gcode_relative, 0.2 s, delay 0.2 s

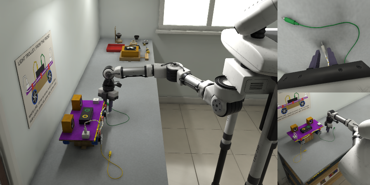R 780 -356 46, 7 11 -99, -83 55 1, 24. Base. Camera 724 983 868, -8 -88 -47, -100 8 2

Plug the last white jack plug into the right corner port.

G91 G1 X1.3 Y1.1 Z-3.8 A0.7 B-0.2 C2.3 S24.4
